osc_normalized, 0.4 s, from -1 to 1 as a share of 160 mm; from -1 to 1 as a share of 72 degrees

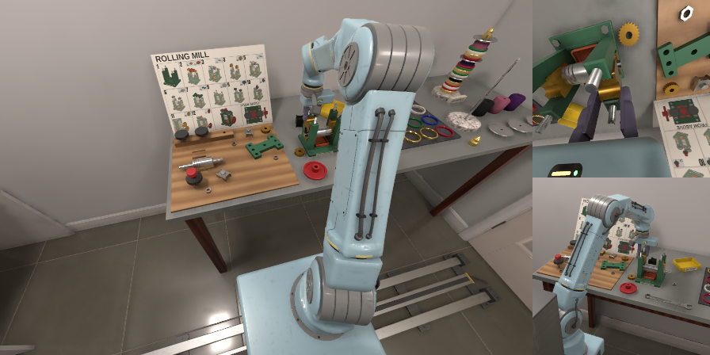R 577 -126 132, 0 1 -100, 0 100 1, 29. Base. Camera 14 166 556, 61 -16 -78, -25 -97 0

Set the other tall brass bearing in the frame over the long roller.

[-0.003, 0.001, -0.119, 0.000, 0.000, 0.000, 0.97, 0.000, 0.000, 0.000]
